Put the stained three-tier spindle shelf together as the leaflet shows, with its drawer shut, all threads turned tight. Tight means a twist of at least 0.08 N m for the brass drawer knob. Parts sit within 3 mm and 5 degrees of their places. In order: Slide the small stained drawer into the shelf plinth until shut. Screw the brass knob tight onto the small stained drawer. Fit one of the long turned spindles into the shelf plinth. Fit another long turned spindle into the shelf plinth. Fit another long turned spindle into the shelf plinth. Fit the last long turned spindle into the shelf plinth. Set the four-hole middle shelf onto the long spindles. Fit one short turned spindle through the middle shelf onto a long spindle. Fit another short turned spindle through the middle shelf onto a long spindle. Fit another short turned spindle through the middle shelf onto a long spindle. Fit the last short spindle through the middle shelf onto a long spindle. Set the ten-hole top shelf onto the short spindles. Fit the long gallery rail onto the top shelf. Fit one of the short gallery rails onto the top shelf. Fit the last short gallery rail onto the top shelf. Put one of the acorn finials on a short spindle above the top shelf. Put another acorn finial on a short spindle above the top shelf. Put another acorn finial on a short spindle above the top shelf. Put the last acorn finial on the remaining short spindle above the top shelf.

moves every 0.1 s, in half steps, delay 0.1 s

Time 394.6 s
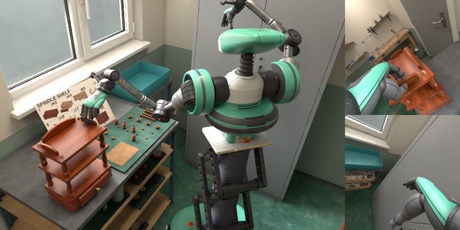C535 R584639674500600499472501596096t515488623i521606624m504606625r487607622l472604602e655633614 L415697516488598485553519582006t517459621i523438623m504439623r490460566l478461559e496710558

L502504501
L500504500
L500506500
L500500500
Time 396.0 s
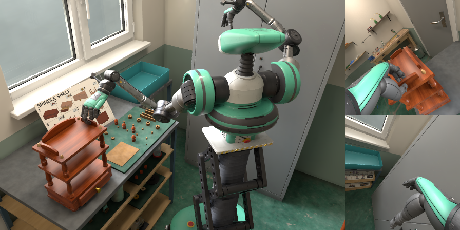C535 R584639674500600499472501596096t515488623i521606624m504606625r487607622l472604602e655633614 L415697516488598485553519582007t517460621i523437624m504438623r490460566l478461559e496710558

L500486500t500502500i500498500m500498500
L501476498t500503500i500497500m500497500
L500454500t499511502i500494501m501495501
L500438503t499513503i501495501m501495502
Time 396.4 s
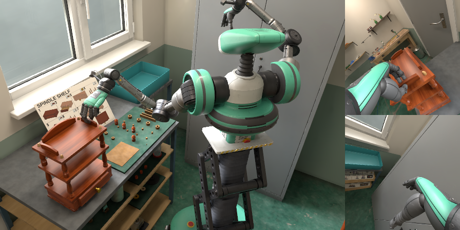C535 R584639674500600499472501596096t515488623i521606624m504606625r487607622l472604602e655633614 L415693516488598485553519583014t517463621i523434624m504435623r490460566l478461559e493708558

L505440517497504500500t499511503i501497501m502496502
L511456534493508502500t499507502m501497501
L516486559491514505500i500499501
L522514582488520506500t500502500
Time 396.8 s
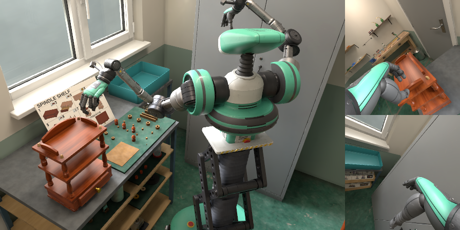C535 R584639673500600499472501596096t515488623i521606624m504606625r487607622l472604602e655633614 L416683519487598483555521581031t515475624i524430625m506430625r490460566l478461559e491704560

L526538595485524506500t500501500
L528548599485526506500m501500500
L527558594488528506500
L526564585490528502500e567550461
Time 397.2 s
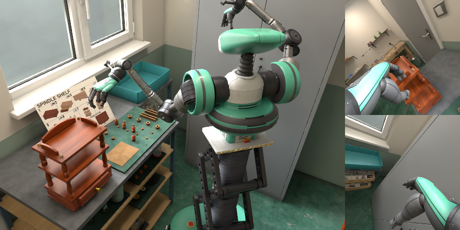C535 R584639674500600499472501596096t515488623i521606624m504606625r487607622l472604602e655633614 L421689537479595476566532568034t515477624i523429626m506429625r490460566l478461559e505713560

L525570574491530498500e540554432
L524576563494530495500e527550422
L526584554498530490500e526542423
L529588547503532487500e525534425
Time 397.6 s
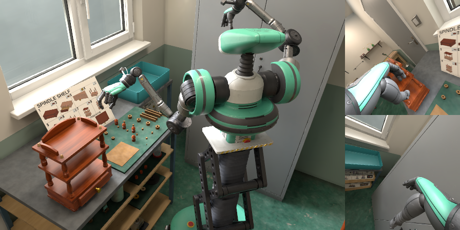C535 R584639674500600499472501596096t515488623i521606624m504606625r487607622l472604602e655633614 L427705554474593475580536549034t515478624i523429626m507429625r490460566l478461559e517725545

L536588542505532484500e526528426
L538588539508532481500e523522426
L544588541510532478500e521518429
L549588542513532477500e512514425
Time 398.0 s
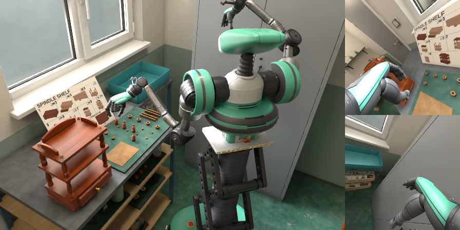C535 R584639674500600499472501596096t515488623i521606624m504606625r487607622l472604602e655633614 L435724563480597483592524530034t515478624i523429626m507429625r490460566l478461559e522730530

L553584545515530478500e499510422
L554580548513528480500e487504423
L549580544512524482500e479496427
L540582537511520483500e472492429
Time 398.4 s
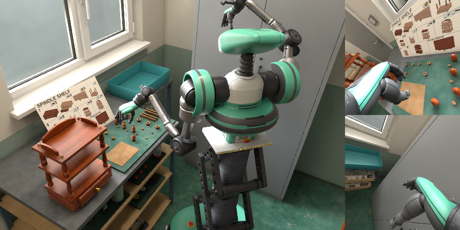C535 R584639673500600499472501596096t515488623i521606624m504606625r487607622l472604602e655633614 L447742573492600494599509512034t515478624i523429626m507429625r490460566l478461559e520731514

L530578527508514486500e468488438
L519572518506510492500e467488448
L510554510504506495500e475490464
L503534503e482494478
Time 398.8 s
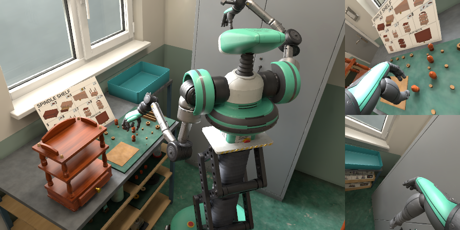C535 R584639673500600499472501596096t515488623i521606624m504606625r487607622l472604602e655633614 L453757578499600499600501503034t515478624i523429626m507429625r490460566l478461559e514729504

L500514500e490496490
hold
hold
hold
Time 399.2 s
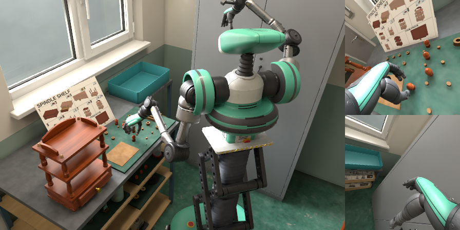C535 R584639673500600499472501596096t515488623i521606624m504606625r487607622l472604602e655633614 L453761579500600500600500502034t515478624i523429626m507429625r490460566l478461559e513728502

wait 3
L498510499
L498522499
L498536499
L498544499
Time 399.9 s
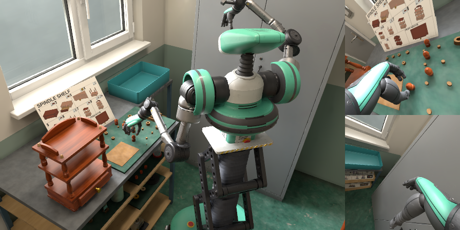C535 R584639674500600499472501596096t515488623i521606624m504606625r487607622l472604602e655633614 L453763578500600500600500502034t515478624i523429626m507429625r490460566l478461559e514728502

L500542500
L500530500502502501500
L500514500
hold
